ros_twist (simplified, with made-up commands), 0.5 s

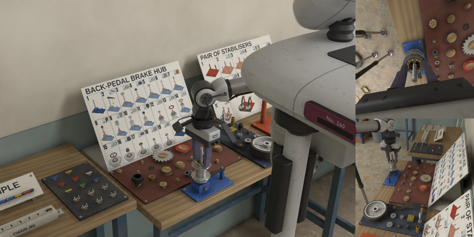R 606 9 116, 0 0 -100, 100 9 0, 40. Camera -442 791 948, 74 -49 -47, -55 -84 1

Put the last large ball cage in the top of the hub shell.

twist: {linear: {x: 0.000, y: 0.000, z: 0.000}, angular: {x: 0.00, y: 0.00, z: 0.00}}
gripper: {position: 0.055}
